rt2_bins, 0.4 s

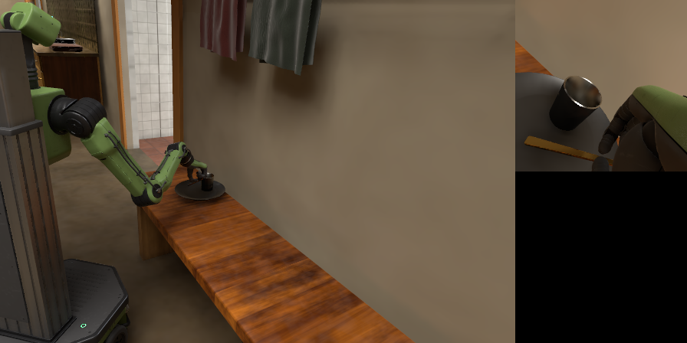R 575 -359 98, 8 -6 -100, 84 -53 10, 0, tips 17 35 107, 19 55 108, 6 44 68, -10 41 59. Camera -913 -886 796, 92 15 -37, 19 -98 7

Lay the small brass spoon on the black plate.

0 137 143 104 137 141 131 254 128 128 128 128 128 128 128 128 128 128 128 128
